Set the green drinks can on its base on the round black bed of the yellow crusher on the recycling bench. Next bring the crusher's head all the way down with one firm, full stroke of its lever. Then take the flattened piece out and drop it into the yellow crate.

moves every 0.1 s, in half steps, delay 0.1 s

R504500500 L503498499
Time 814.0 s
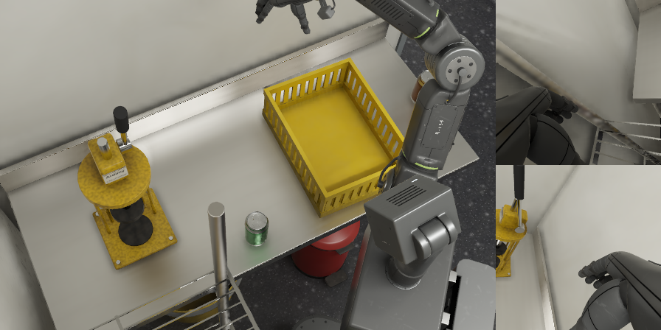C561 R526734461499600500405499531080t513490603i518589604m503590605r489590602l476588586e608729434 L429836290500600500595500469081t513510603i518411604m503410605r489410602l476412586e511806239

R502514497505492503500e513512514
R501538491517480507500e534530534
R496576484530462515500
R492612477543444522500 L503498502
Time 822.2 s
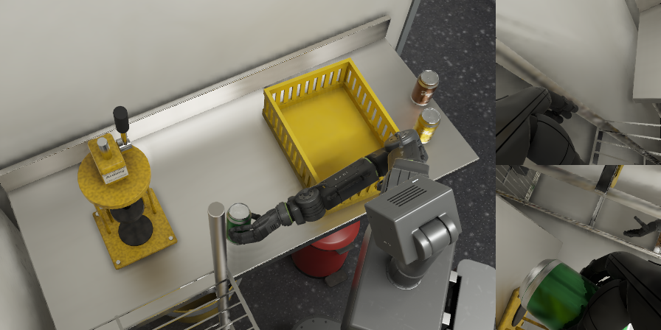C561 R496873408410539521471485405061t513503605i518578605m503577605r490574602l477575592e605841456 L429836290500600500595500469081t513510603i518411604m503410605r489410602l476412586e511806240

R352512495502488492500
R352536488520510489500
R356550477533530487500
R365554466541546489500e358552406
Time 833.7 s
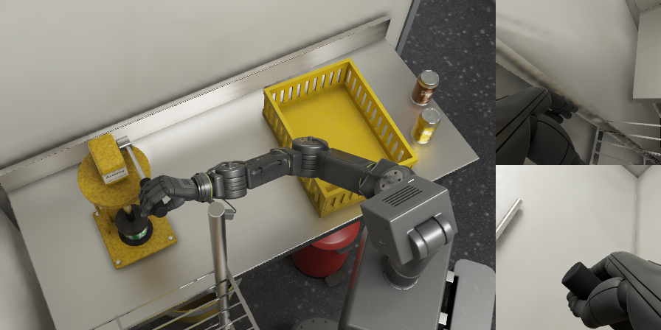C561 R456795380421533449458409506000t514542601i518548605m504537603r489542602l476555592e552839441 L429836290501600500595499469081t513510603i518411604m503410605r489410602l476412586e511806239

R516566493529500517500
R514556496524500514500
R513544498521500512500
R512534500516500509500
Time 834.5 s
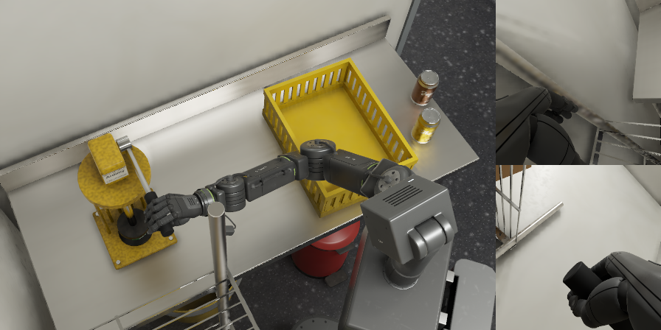C561 R456809379417535457470406483000t514543600i518549605m504538603r489542602l476555592e557842442 L429836290501600500595499469081t513510603i518411604m503410605r489410602l476412586e511806239

hold
Rr501497499
R512504500497502501500
R511486502488502497500
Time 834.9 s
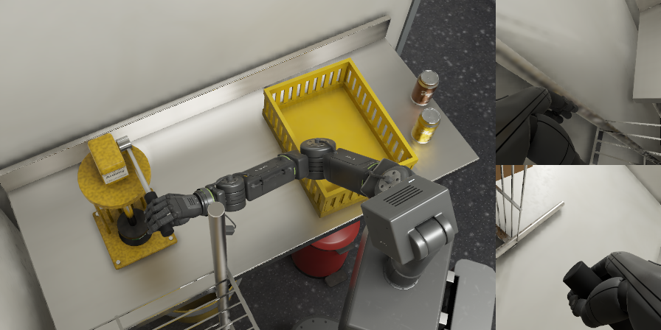C561 R456809379417535457469406483000t514543600i518549605m504538603r490542602l476555592e557842443 L429836290501600500595499469081t513510603i518411604m503410605r489410602l476412586e511806239

R511464502479502492500
R509434505469502486500
R507414508462500482500t502515492i499488496m500497498r500498499e470476496
R504406516456500479500t501505498i500496499m500499500r500499500l500499500e465470496
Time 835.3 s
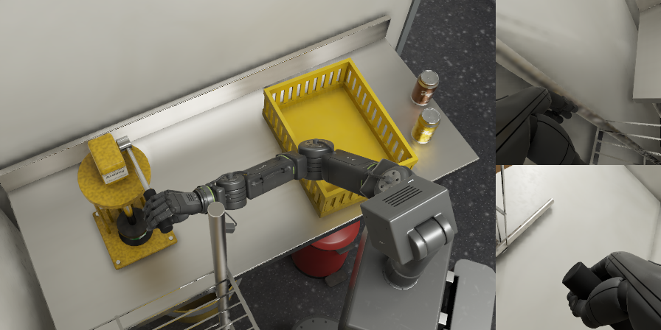C561 R456799379420535451461408499000t514542600i518548605m505537603r490542602l477555592e554840442 L429836290501600500595499469081t513510603i518411604m503410605r489410602l476412586e511806239

R500402523455502478500t500499500i500501500m500501500r500501500l500501500e464468495
R497402529453502477500m500502500r500502500l500502500e463466492
R493402535453502477500t499499500i500501500m500502500r500502500l500502500e463464492
R489406542453502477500t499498500i500501499m500503500r500502500l500502500e463462492
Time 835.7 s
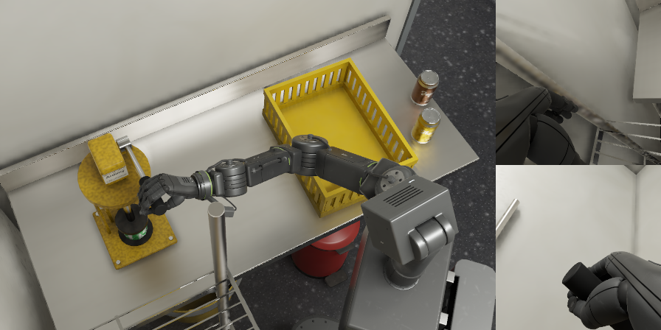C561 R455786382424532444451415519000t515541601i518551605m505539603r489545602l476557592e548834442 L429836290501600500595500469081t513510603i518411604m503410605r489410602l476412586e511806239

R484410548453502477500t499492501i500505500m501508501r500503499l500505500e463460492
R480414553453502477500t498480503i500513500m500521502r500514500l500509500e465458493
R477418559453502477500t498474504i500521500m500526502r500522499l501518499e466456494
R473422563453502477500t499474503i499526498m499520501r501523500l501521497
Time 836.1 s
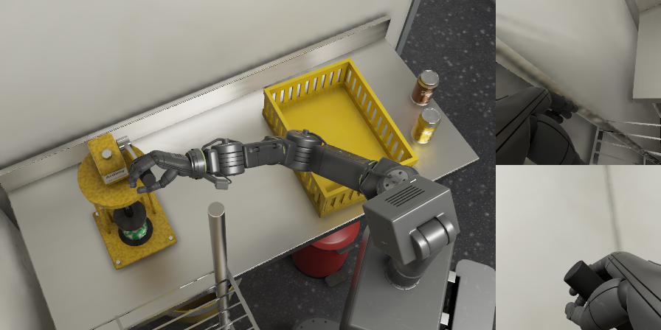C561 R452771390427526436440430539022t513525603i518563605m505557605r489557602l476568592e543827441 L429836290500600500595500469081t513510603i518411604m503410605r489410602l476412586e511806239

R470428568453502477500i498523497m499515500r501512500l502518494
R468436567455500478500t500490500i499511499r500507500l502510495
R469446565458500480500i500496501l501507496
R473454563463500481500i501490502m499501500l499499501
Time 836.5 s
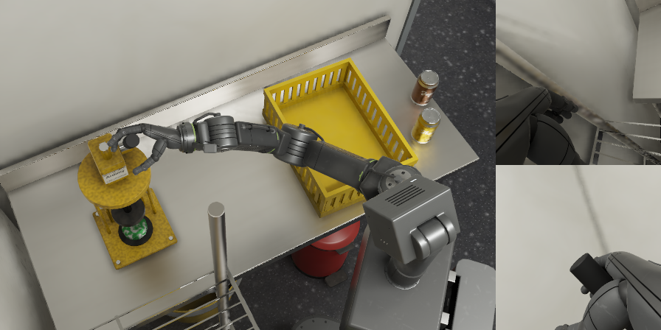C561 R446761400430518431433450555056t513508604i517583604m504571605r490572602l478586586e539820441 L429836290500600500595500469081t513510603i518411604m503410605r489410602l476412586e511806239

R476462558466502483500i500490502l500493504
R482472547473502487500i500493501l499492504
R487480534480502491500i500495501l499494503
R495488520l499496502
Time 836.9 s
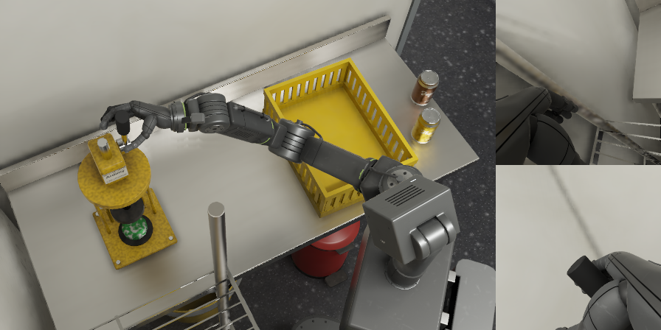C561 R442755409431512428429467562051t513507604i518571606m503571605r490572602l477579590e536815440 L429836290501600500595500469081t513510603i518411604m503410605r489410602l476412586e511806239

Rl500495502
Ri500501500
hold
R503498502
R503498502
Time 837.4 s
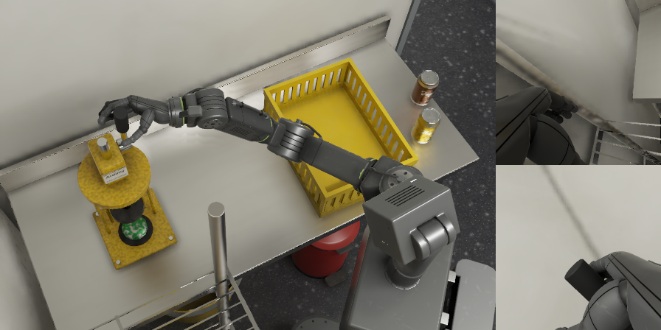C561 R441755409431512429429468563052t513507604i518572606m503571605r490572602l477575592e536815440 L429836290501600500595500469081t513510603i518411604m503410605r489410602l476412586e511806239

R512496512
R527494529
R546490552
R564490572502500501500l500499500
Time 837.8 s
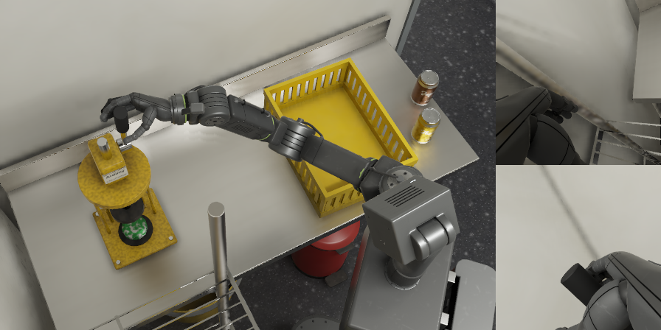C561 R444754413431512429429468563052t513507604i518572606m503571605r490572602l477575592e538815443 L429836290501600500595500469081t513510603i518411604m503410605r489410602l476412586e511806239

R574502575511504502500t500494500i500506499m500506500r500506500l500504498e562506561
R575524562527510502500t500488500i500511499m500512500r500510500l500509496
R573558538547516502500t500485499i500514499m500516500r500513500l500512495
R572592512571520505500t500488499l500509496
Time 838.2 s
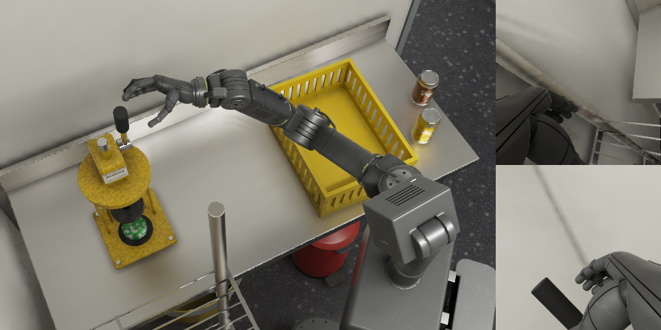C561 R457759424426522436434456561077t513495604i518585605m503585605r490584602l477584588e549817453 L429836290501600500595500469081t513510603i518411604m503410605r489410602l476412586e511806239

R566622485591518502500r500506500
R559638462604510500500i500502500r500504500
R548646445609500496500
R536650431610492494500e558502527
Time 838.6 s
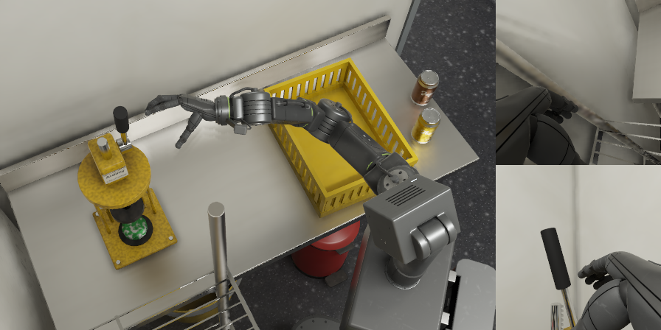C561 R466783419423552463437428531080t513490603i518588605m503588605r489589602l477586587e564823460 L429836290501600500595500469081t513510603i518411604m503410605r489410602l476412586e511806239

R525652422608486493500
R515652418605482494500
R506654418600480491500
R497654422596482491500
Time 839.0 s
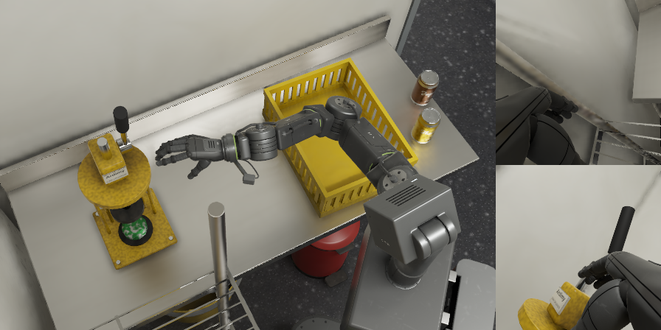C561 R468805409427567490434426486080t513490603i518588605m503588605r489589602l477586587e568824461 L429836290501600500595500469081t513510603i518411604m503410605r489410602l476412586e511806239

R488656426588486491500
R481658433582490490500
R474660441576494489500e450540450
R466660450568498486500e447540444
